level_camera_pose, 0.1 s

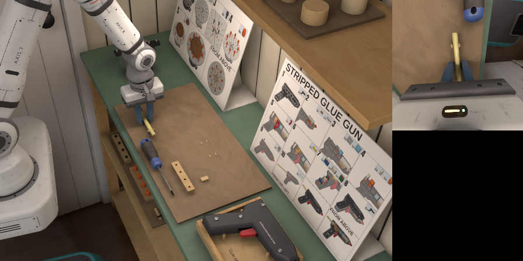R -149 1006 1096, 0 100 0, -90 0 -43, 22. Base. Camera 1035, 0 69 72, 100 0 0
R463751524500600500410500457022 B500500500

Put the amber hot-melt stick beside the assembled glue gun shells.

R463751524500600500410500457000
